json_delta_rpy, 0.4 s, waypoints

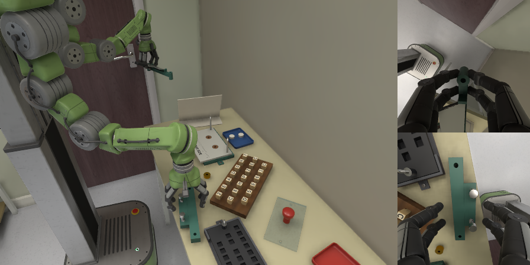R 396 -406 863, 0 0 -100, -99 13 0, 75, tips 18 -46 146, 18 45 147, -18 45 146, -18 -45 146. L 377 489 1009, 0 0 -100, 83 56 0, 11, tips 19 13 145, 18 -14 145, -18 -14 145, -18 13 146. Base. Camera 324 -962 1514, 18 81 -57, 97 -24 -4

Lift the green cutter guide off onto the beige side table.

{"right": {"position": {"x": -0.6, "y": 0.1, "z": 10.6}, "rotation": {"roll": 0.1, "pitch": 0.2, "yaw": 0.0}, "grip": 0.60, "thumb": {"thumb_x": 0.0, "thumb_y": -0.2, "thumb_z": 0.0}, "index": {"index_x": 0.0, "index_y": 0.3, "index_z": 0.0}, "middle": {"middle_x": 0.0, "middle_y": 0.3, "middle_z": 0.0}, "ring": {"ring_x": 0.0, "ring_y": -0.5, "ring_z": 0.0}}, "left": {"position": {"x": 0.0, "y": -0.4, "z": 1.2}, "rotation": {"roll": -0.5, "pitch": -0.2, "yaw": 0.0}, "grip": 0.00, "thumb": {"thumb_x": -0.8, "thumb_y": -29.1, "thumb_z": -17.0}, "index": {"index_x": 1.0, "index_y": 44.0, "index_z": -31.0}, "middle": {"middle_x": 1.0, "middle_y": 45.0, "middle_z": -34.0}, "ring": {"ring_x": 1.0, "ring_y": -45.0, "ring_z": -35.0}}, "base": {"forward": 0.0, "left": -0.1, "turn_left": 0.0}}
